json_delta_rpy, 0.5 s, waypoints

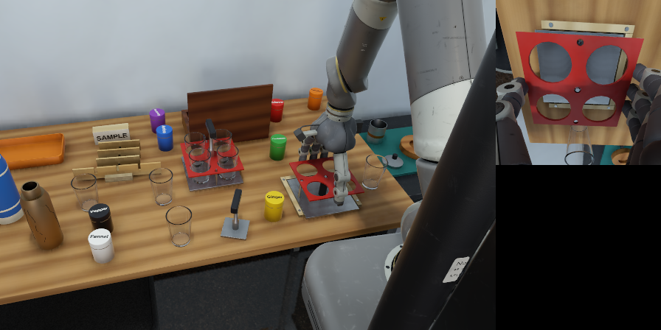R 487 -4 75, 0 0 -100, 100 7 0, 139, tips 0 -83 177, 30 79 179, 0 79 179, -30 79 179. Base. Camera -257 376 761, 75 -18 -64, -20 -98 4

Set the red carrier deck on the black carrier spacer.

{"arm": {"position": {"x": -0.1, "y": 0.6, "z": -10.6}, "rotation": {"roll": 0.1, "pitch": 0.0, "yaw": 0.2}, "grip": 0.81, "thumb": {"thumb_x": 0.0, "thumb_y": 19.0, "thumb_z": 4.0}, "index": {"index_x": 0.0, "index_y": -8.9, "index_z": 2.0}, "middle": {"middle_x": 0.0, "middle_y": -10.0, "middle_z": 2.1}, "ring": {"ring_x": 0.0, "ring_y": -9.4, "ring_z": 2.0}}, "base": {"forward": -0.1, "left": 0.0, "turn_left": 0.0}}
